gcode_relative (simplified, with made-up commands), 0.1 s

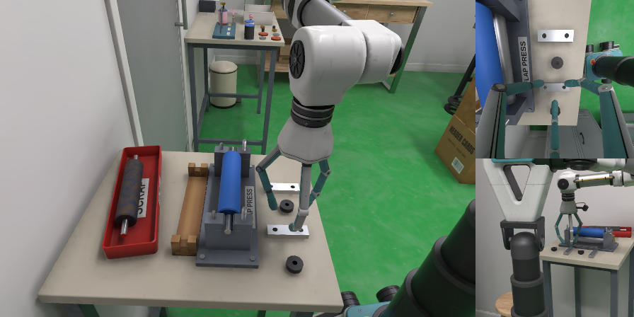R 401 -71 51, 0 0 -100, -78 62 0, 50, tips 0 -33 198, 26 15 198, -26 15 198. Camera 569 295 468, -14 -79 -60, -99 14 3

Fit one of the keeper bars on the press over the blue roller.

G91 G1 X-0.1 Y-0.2 Z-6.5 A0.0 B0.0 C0.0 S55.5
M100 (thumb) 0.0 -3.6 1.1
M100 (index) 4.7 2.3 0.8
M100 (middle) -4.9 2.3 0.8
